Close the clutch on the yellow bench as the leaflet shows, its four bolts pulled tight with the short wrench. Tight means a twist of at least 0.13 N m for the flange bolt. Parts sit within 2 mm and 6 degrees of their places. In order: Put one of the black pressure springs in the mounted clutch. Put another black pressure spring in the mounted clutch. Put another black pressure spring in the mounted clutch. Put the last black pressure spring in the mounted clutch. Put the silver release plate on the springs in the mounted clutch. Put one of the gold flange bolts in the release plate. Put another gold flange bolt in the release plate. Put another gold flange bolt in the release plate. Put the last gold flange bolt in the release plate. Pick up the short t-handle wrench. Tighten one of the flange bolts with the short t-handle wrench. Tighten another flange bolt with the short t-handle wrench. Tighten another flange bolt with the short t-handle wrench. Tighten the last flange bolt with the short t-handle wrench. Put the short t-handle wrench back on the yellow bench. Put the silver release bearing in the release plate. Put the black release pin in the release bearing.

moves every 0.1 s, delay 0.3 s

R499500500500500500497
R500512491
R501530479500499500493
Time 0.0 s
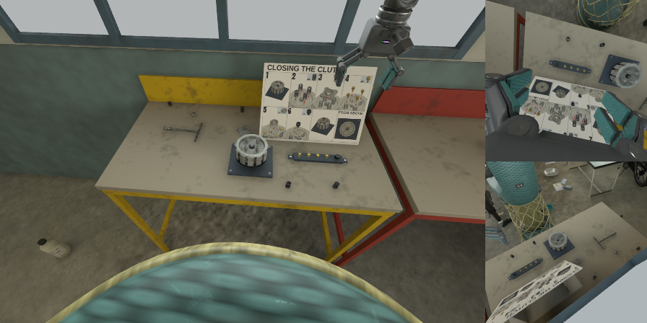C551 R581577378500600500401500514112e627476275

R501542470500498500500e511505494
R501546468500498500497e512506495
R501546468500498500500e510506497
R501545468500498500497e507505499
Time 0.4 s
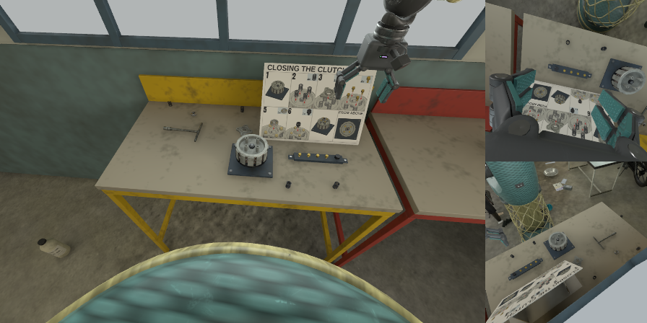C551 R582586372500600500401500513105e628477274

R501544469500498500500e505505502
R501545469500498500500e503505505
R500547473500498500500e500507512
R500549479e496508520
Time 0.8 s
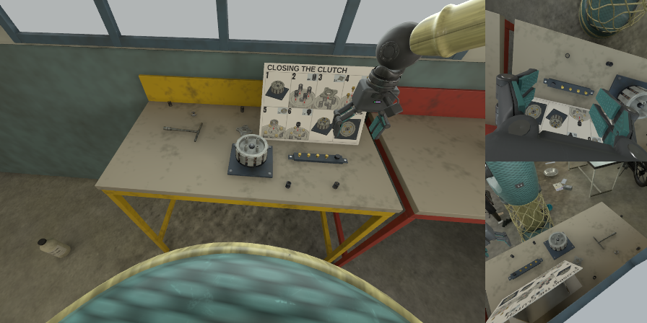C551 R583606358500600500400500510098e632479272

R500548486e493510527
R500545493500499500497e491512531
R500535497e491511526
R500519499e495507515
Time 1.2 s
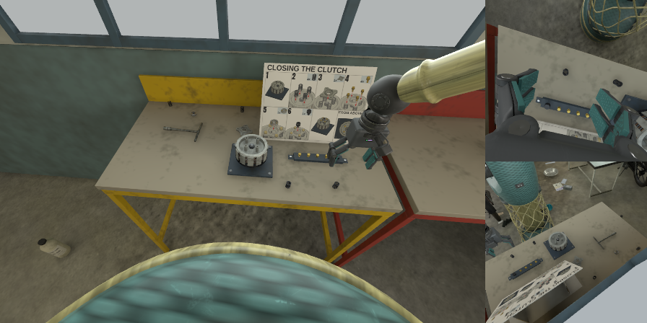C551 R583627347500600500400500508098e632482278

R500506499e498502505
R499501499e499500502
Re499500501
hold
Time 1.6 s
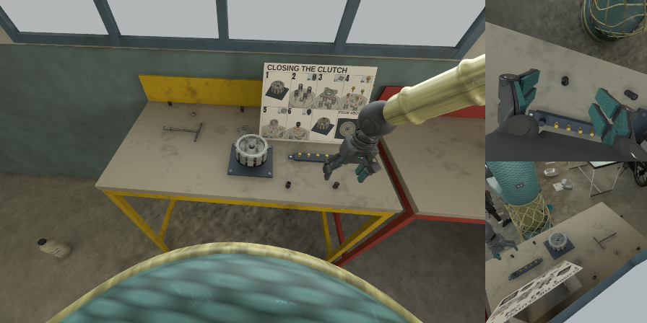C551 R584640346500600500400500507095e629487288

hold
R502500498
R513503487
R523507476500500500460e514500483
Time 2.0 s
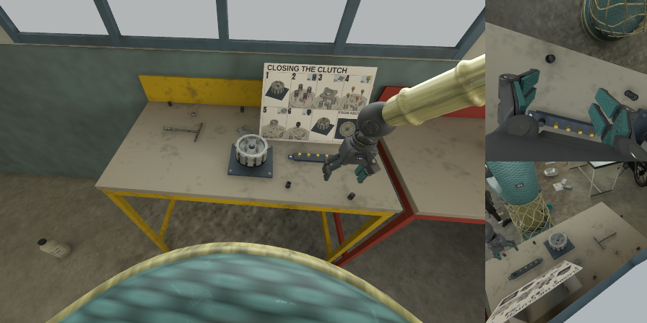C551 R583640346500600500400500507095e628487289

R525514474500500500460e513503487
R520519479500500500460e507505498
R510521490500500499460e499506510
R503518497499500499474e494506516
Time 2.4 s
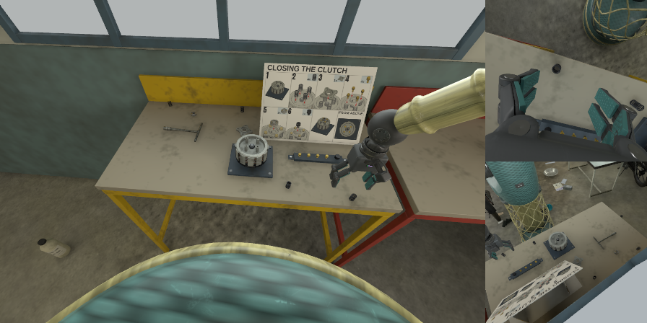C551 R590642340500600500400500507091e632486285

R500511499e494504512
R499505500e497502506
hold
R500500500
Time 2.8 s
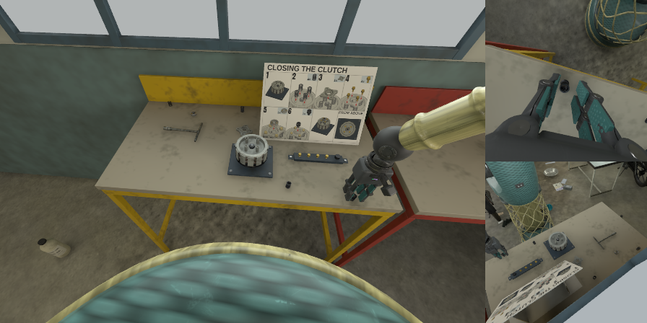C551 R595651335500600500400500507032e633489287

R500500500500500500475
hold
hold
hold
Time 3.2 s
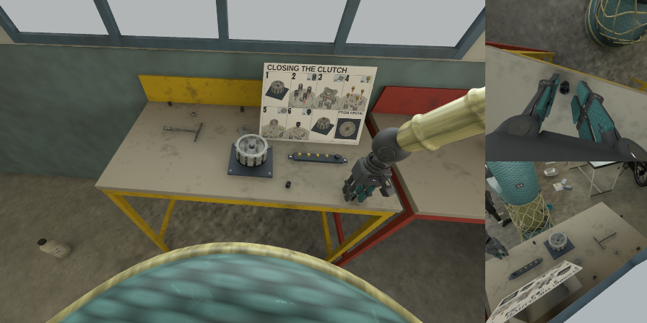C551 R595651335500600500400500507029e632489289

hold
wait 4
R499487500
R497475501
R482474509e496490490
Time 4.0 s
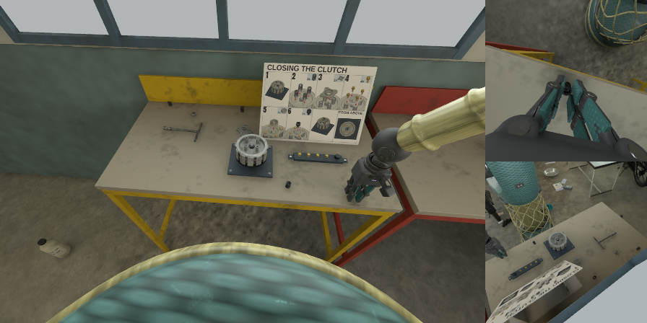C551 R595651336500600500400500507016e632490289

R465480518e484493509
R456485524e475494520
R453486525e474495522
R454485524e475497521
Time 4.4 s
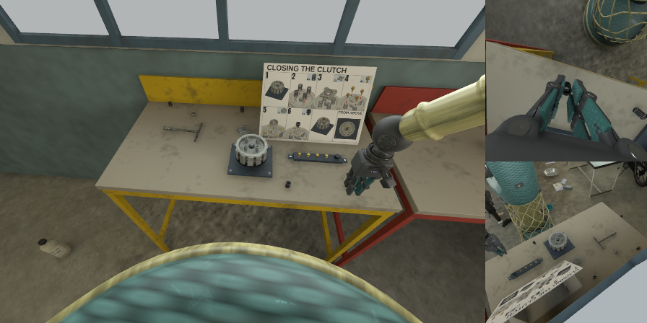C550 R591643338500600500400500507016e632486284

R455486524e476498520
R454486525e475499519
R454486525e474499518
R454486524e474500518
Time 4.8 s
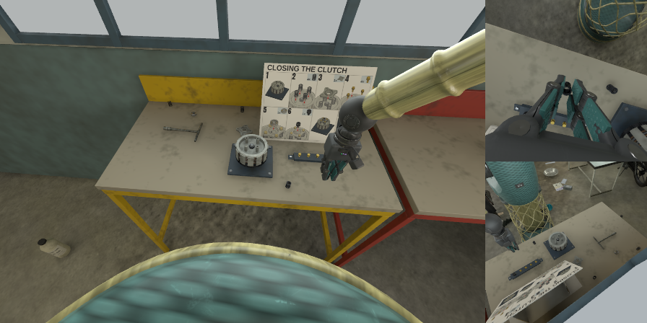C551 R569636348501600499400501507016e620484293

R454486524e474501518
R455486524e474502518
R454487525501501500500e473502517
R454487525
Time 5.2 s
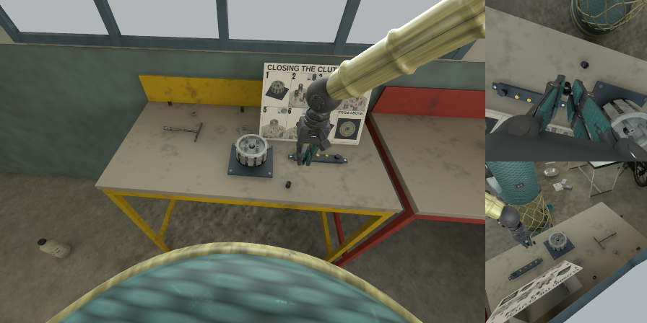C551 R549630358501600499400501507016e608483301

R455486524
R455486524e474505516
R455486524
R456487524
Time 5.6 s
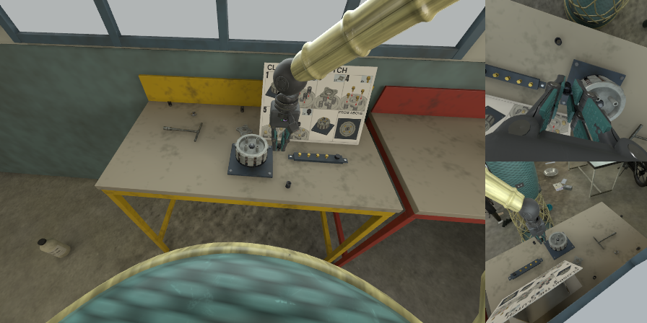C551 R531625367501600500400501508016e594484309

R458490522
R470502515e481510514
R486513507e490511512
R497514503e496507507
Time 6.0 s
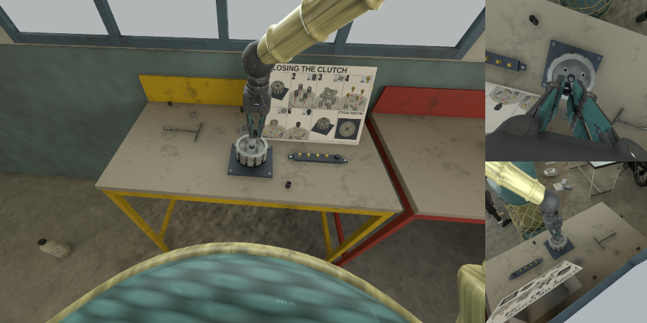C551 R509619379501600499400501508016e581486315

R499507501e498503503
Re500501501
hold
hold
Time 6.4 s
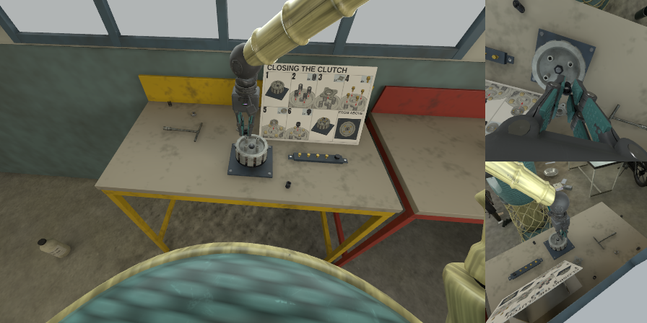C551 R503622382500600500400500508016e574490320

hold
R501500500
R503501500500499501500
R505502501
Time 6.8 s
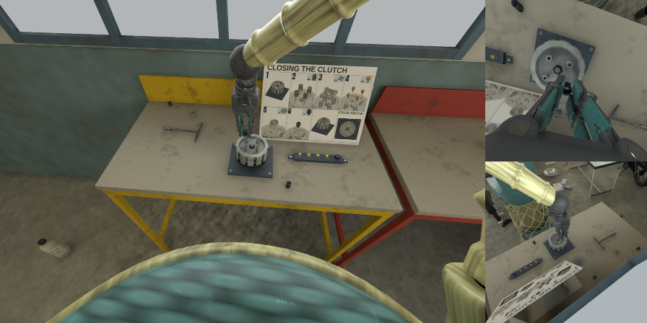C551 R503623382500600500400500508016e575490321

R504503501
R501504500
R499504500
R500504500
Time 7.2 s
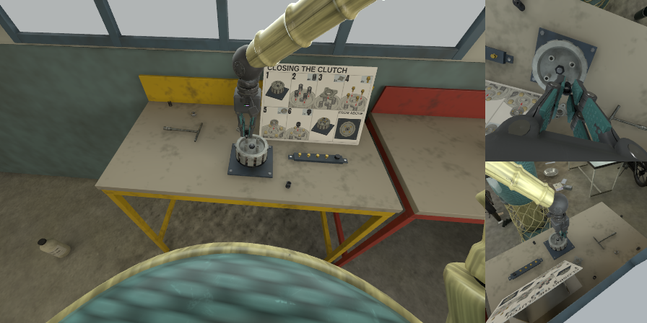C551 R504623382499600500400499507016e576491321

R501505500
R500505500
R499505500
R499506500
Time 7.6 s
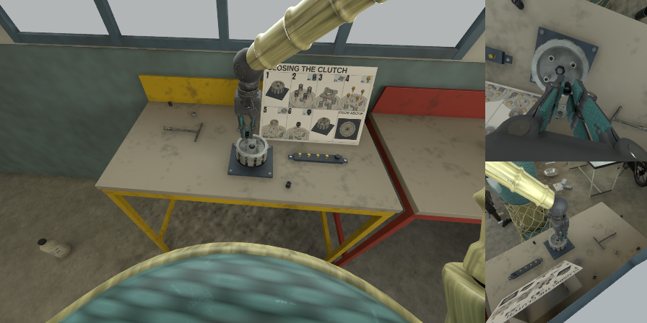C551 R504625382500600500400500507016e576492322

R500505500
R500504499
R500505499
R500505500
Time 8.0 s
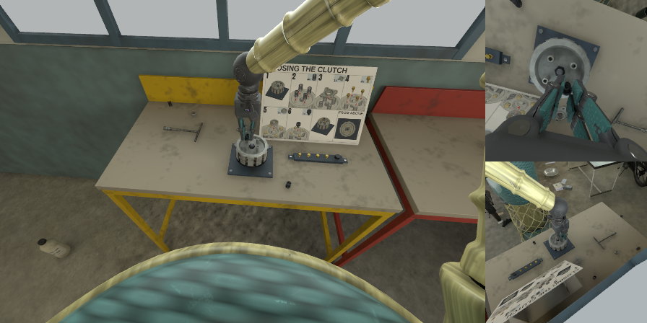C551 R504628382500600500400500507016e575493322

R500505500
R500505500
R500505499
R500505500
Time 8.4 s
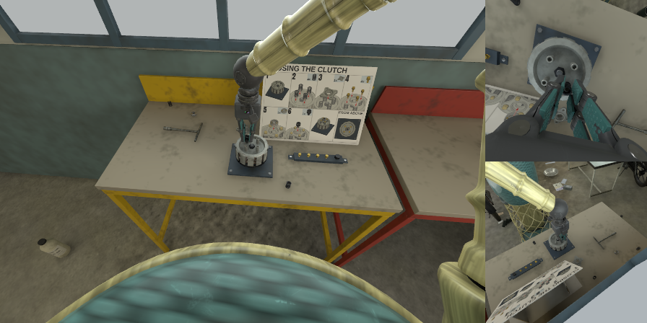C551 R504630382500600500400500507016e574493323

R500505500
R500505500
R500500500
hold
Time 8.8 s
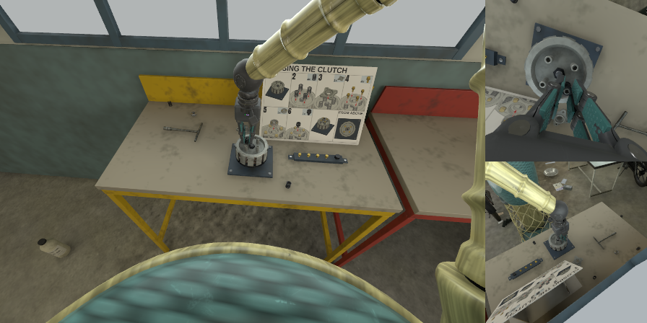C551 R504632382500600500400500507016e574494324

hold
hold
hold
hold
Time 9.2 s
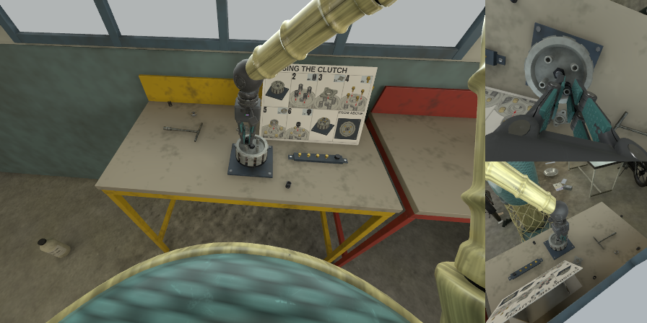C551 R504632382500600500400500507016e573494324

R500500500500500500510
R500500499500500500509
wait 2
R500498500
R500488500
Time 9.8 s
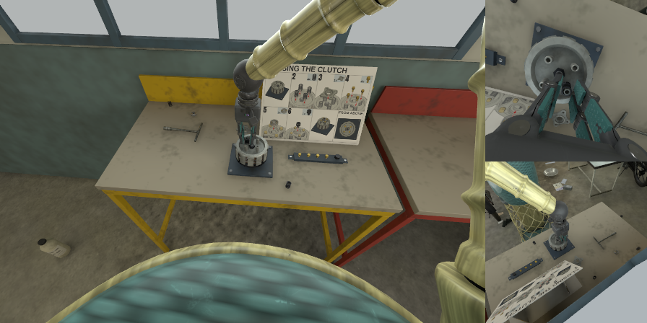C551 R504632382500600500400500507025e573494324

R500476499500500500514
R506468493
R514467486500500500524e520480478
R523484476e524484479
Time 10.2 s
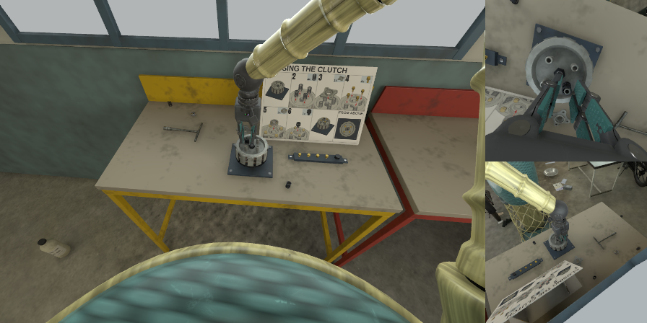C551 R504630382500600500400500507025e574493323

R531505468500500500515e523488482
R534516464e522491485
R535518463499500500516
R535517464
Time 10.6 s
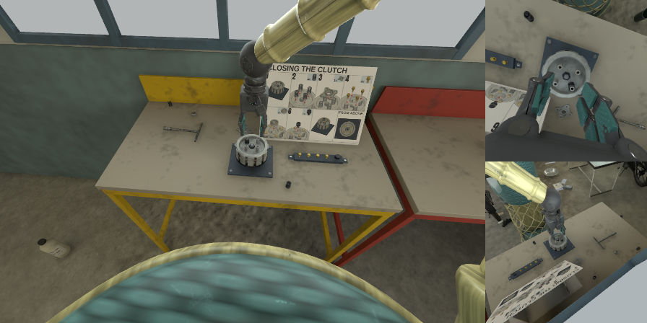C551 R510619376499600500400499507052e581485315

R535517464499500499516
R534517464e514493485
R532518465500500500506e514495488
R524522475e504499497
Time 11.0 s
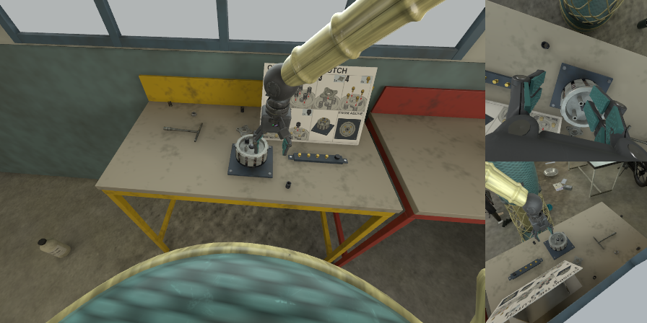C551 R526627361499600500400499507079e591482308

R513524486e493504508
R505519494
R501510498
R501503499
